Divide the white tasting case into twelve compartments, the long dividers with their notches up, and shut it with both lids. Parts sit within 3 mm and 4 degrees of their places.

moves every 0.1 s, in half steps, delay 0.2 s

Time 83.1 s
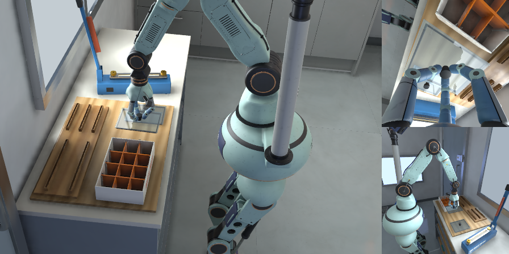C539 R467758582499600500400499507017t500484646i514509646m486508646e514622575

R484500391
R486500390
R486500390
R487500392
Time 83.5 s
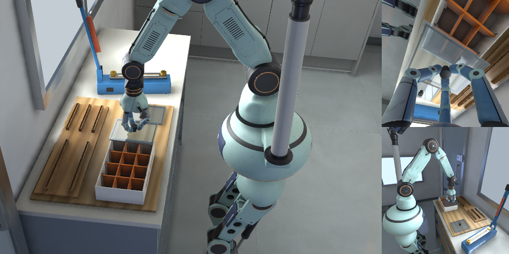C539 R464757559500600501400500507017t500484646i514509646m486508646e512623563

R485500393
R485502393498502500500
R486504399
R492516424
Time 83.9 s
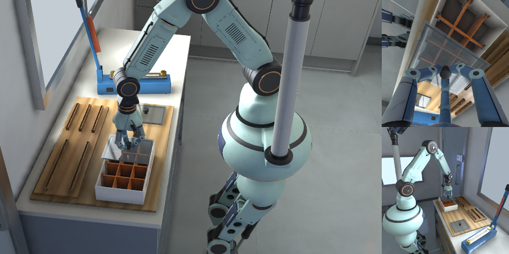C539 R462757535500600501400500508017t500483646i514509646m486508646e511626551

R494526454
R496524482
R499518496
hold
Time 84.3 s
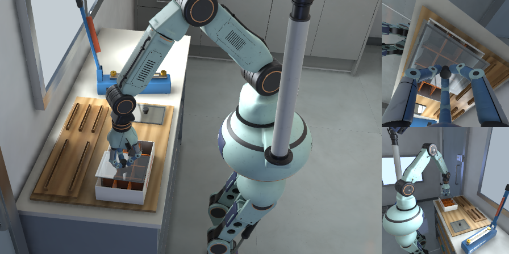C539 R460761521500600500400500508017t500484646i514509646m486508646e508631545

Ri476485483m525487483
R500500500
hold
hold
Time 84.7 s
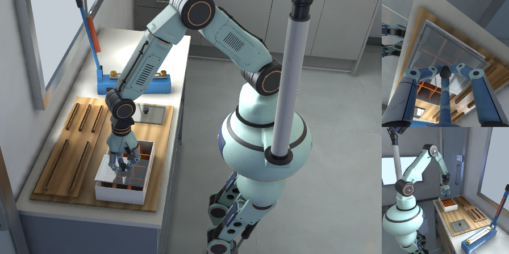C539 R460762521500600500400500508017t500484646i515509646m486508646e507632545

hold
R500506498500496498500
R499512494
R499514494500496498500
R500512498500498500500
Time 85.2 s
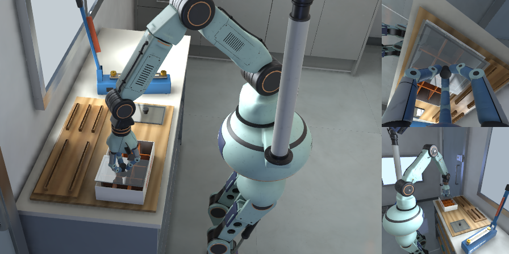C539 R460763521501600500400501507017t500484646i515509646m486508646e506633544

R500510502
R500508500
R500508500
R500508500
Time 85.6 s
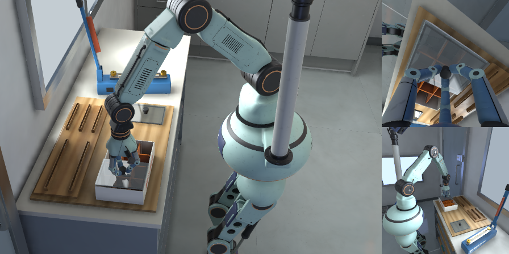C539 R460766520501600500400501506017t500484646i515509646m486508646e505634543

R500508500
R500506500
R500504500
hold
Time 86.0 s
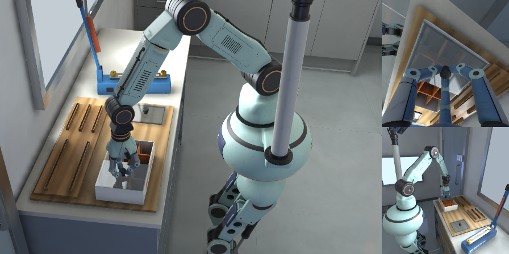C539 R460768520501600500400501506017t500483646i515508646m486508646e504635543

hold
Rt500510495i487492493m514493493
Rt500501500i499500500m501500500
R500506500t500498500i502501500m498501500
Rt500497500i503502500m497502500
R500504500
hold
Rt500499500m499501500
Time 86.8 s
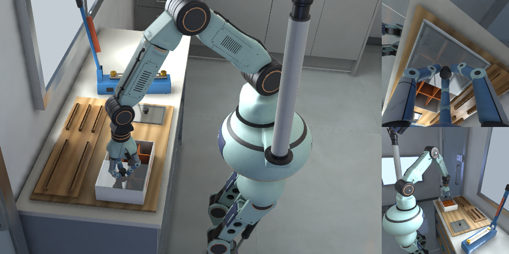C539 R460768520501600500400501506023t500480646i518510646m483510646e504636543

Rt500498500i501500500m498501500
R500498500t500491500i507504500m492505500
R500494500
R500484500
R500468500
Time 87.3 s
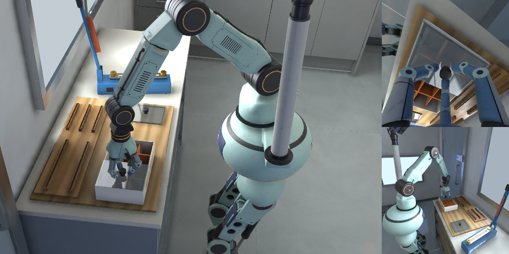C539 R460768520501600500400501506038t500472646i523513646m477514646e504635543

R501458512t500498500i503502500m498501500
R503454534
R507464562
R511486586
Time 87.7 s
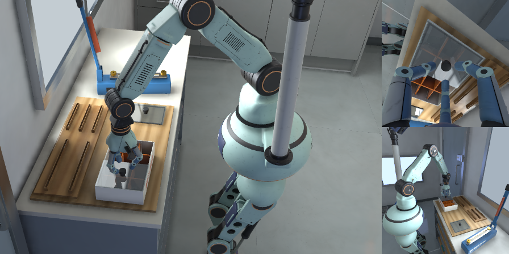C539 R460759523501600500400501506045t500470646i527515646m474515646e509630547

R510500602
R511506606
R513506604
R513504604502502500500
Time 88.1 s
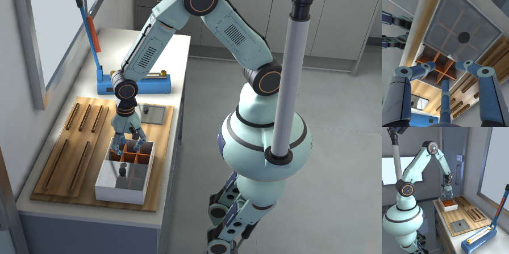C539 R462758544501600499400501506046t500469646i527516646m474515646e510625558

R513504606
R513506608
R513504604
R511504606502500502500
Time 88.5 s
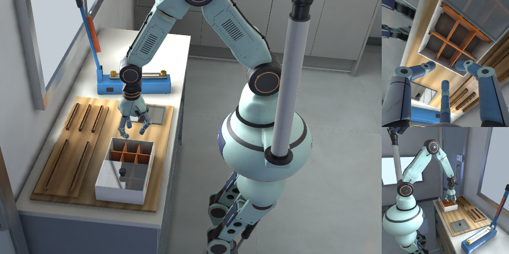C539 R465759567501600499400501506046t500469646i527516646m474515646e511624569

R511504606
R513506606
R513506606
R513506606
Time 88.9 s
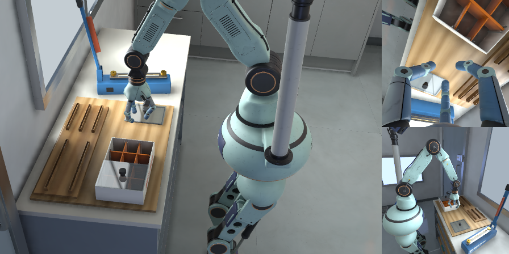C539 R467760590500600499400500506046t500469646i527516646m474515646e512624581

R513506608
R513508604502502500500
R510520590
R508540572
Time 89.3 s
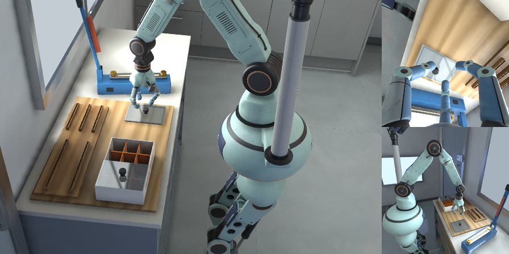C539 R469761613500600499400500507046t500469646i527516646m474515646e512627593

R506554544
R502556520
R501546506
R500530500
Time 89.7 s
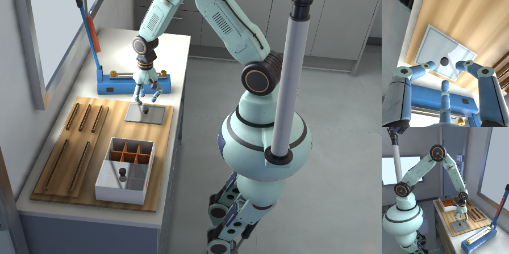C539 R470772624501600499400501507046t500469646i527516646m474515646e507635602

R500516500
hold
hold
hold
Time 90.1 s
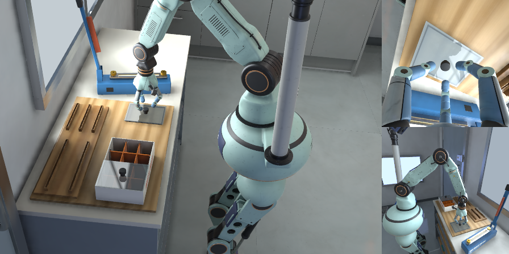C539 R470776624500600500400500507046t500469646i527516646m474515646e505638603

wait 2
R500512500t500504500i497498500m503498500
R502522498
R500526498i497498500
R502524500t500502499i497498499m503498499
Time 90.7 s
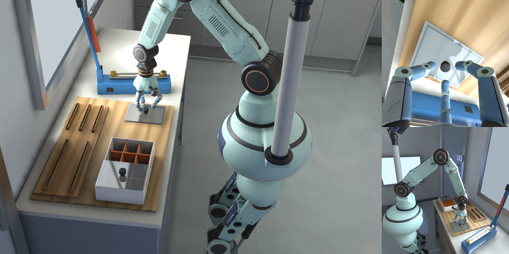C539 R470778624500600500400500507041t500472646i525515646m475514646e504639603

R500516500t500509497i488493496m512493496
R500508500t500504501i497498501m503498501
R500504500i499499502m501499502
Rt500501502i500500502m500500502
